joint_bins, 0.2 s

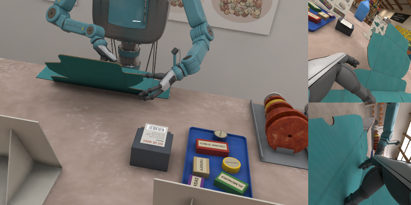R joints 31 24 -59 105 8 -45 -25, 482 -16 16, 67 -8 -74, 16 99 5, 96, tips 15 -10 123, 21 97 126, 4 106 126. L joints 35 30 -27 69 94 -44 26, 588 171 61, 0 -95 -32, -94 -11 32, 96, tips 15 12 123, 21 -105 124, 4 -106 126. Torso joints 297. Base. Camera 1910 324 747, -87 -6 -50, -14 98 12

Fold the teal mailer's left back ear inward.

128 128 128 128 128 128 128 216 128 128 128 128 128 128 128 128 128 127 132 126 131 125 123 105 255 128 128 128 128 128 128 128 128 128 128 128 128 128
